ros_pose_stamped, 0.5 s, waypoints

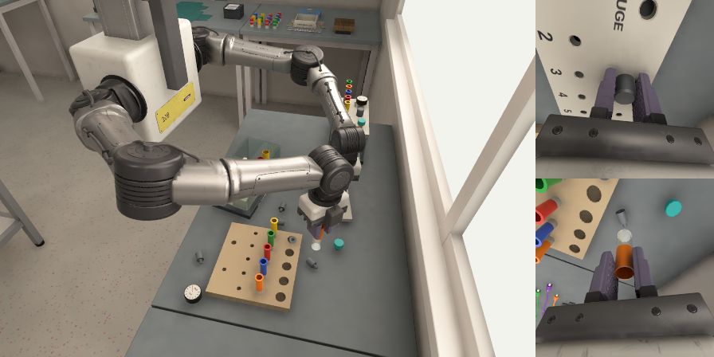R 589 -248 150, 0 0 -100, 66 75 0, 21. L 601 24 36, 0 -1 -100, 97 26 0, 23. Base. Camera 636 -747 739, -24 70 -67, 94 33 1
right_pose: {position: {x: 0.5893, y: -0.2483, z: 0.1496}, orientation: {x: 0.351, y: 0.936, z: -0.001, w: 0.003}}
right_gripper: {position: 0.0209}
left_pose: {position: {x: 0.6007, y: 0.0242, z: 0.0362}, orientation: {x: 0.608, y: 0.794, z: -0.003, w: 0.001}}
left_gripper: {position: 0.0233}
base: {forward: 0.0000, left: 0.0000, turn_left: 0.000}

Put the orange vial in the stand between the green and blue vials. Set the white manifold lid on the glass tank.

right_pose: {position: {x: 0.4267, y: -0.1332, z: 0.1881}, orientation: {x: 0.231, y: 0.973, z: 0.001, w: -0.002}}
right_gripper: {position: 0.0183}
left_pose: {position: {x: 0.6005, y: 0.0244, z: 0.0362}, orientation: {x: 0.608, y: 0.794, z: -0.003, w: 0.000}}
left_gripper: {position: 0.0001}
base: {forward: 0.0000, left: 0.0002, turn_left: 0.000}
